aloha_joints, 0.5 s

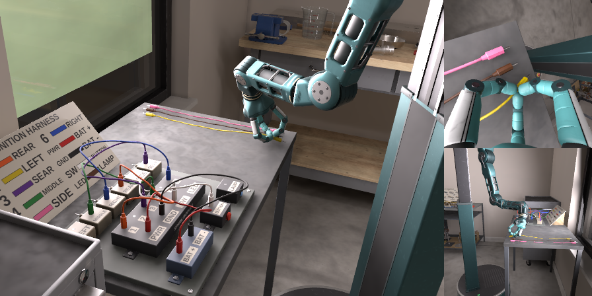R joints 51 8 83 -32 -78 -161, 194 -302 814, -49 14 -86, -17 95 26, 5, tips 0 -10 136, 9 5 134, -10 5 136. Torso joints 760. Base. Camera 494 888 1397, -11 -88 -46, -99 9 6
[0.895, 0.134, 1.456, -0.559, -1.359, -2.817, 0.03, 0.000, -0.010, 0.136, 0.009, 0.005, 0.134, -0.010, 0.005, 0.136, 0.760, 0.000, 0.000, 0.000]

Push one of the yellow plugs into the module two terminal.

[0.894, 0.130, 1.615, -0.548, -1.491, -2.899, 0.00, 0.000, -0.005, 0.133, 0.004, 0.002, 0.131, -0.003, 0.001, 0.131, 0.760, 0.000, 0.000, 0.000]
